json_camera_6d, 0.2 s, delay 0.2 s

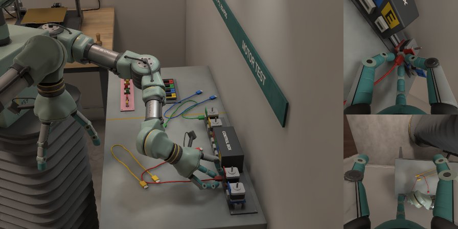R -266 72 1023, 1 84 55, 36 -52 78, 142, tips 0 -82 147, 71 41 147, -71 41 147. L 134 189 1284, 80 46 38, 59 -70 -40, 27, tips 0 20 146, 21 -12 147, -19 -10 146. Base. Camera 914, -1 -84 -55
{"right": {"position": [-0.266, 0.072, 1.023], "rotation": [-0.934, -0.190, 0.301, 0.356, -0.516, 0.779], "gripper": 0.142, "thumb": [0.000, -0.082, 0.147], "index": [0.071, 0.041, 0.147], "middle": [-0.071, 0.041, 0.147]}, "left": {"position": [0.134, 0.189, 1.284], "rotation": [-0.088, -0.544, 0.835, 0.592, -0.702, -0.395], "gripper": 0.027, "thumb": [0.000, 0.020, 0.146], "index": [0.021, -0.012, 0.147], "middle": [-0.019, -0.010, 0.146]}, "base": [0.000, 0.000, 0.000]}

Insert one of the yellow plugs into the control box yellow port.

{"right": {"position": [-0.266, 0.072, 1.023], "rotation": [-0.935, -0.189, 0.301, 0.356, -0.516, 0.779], "gripper": 0.142, "thumb": [0.000, -0.082, 0.147], "index": [0.071, 0.041, 0.147], "middle": [-0.071, 0.041, 0.147]}, "left": {"position": [0.117, 0.181, 1.278], "rotation": [-0.088, -0.544, 0.835, 0.592, -0.703, -0.395], "gripper": 0.026, "thumb": [0.000, 0.021, 0.146], "index": [0.019, -0.011, 0.146], "middle": [-0.019, -0.010, 0.146]}, "base": [0.000, 0.000, 0.000]}
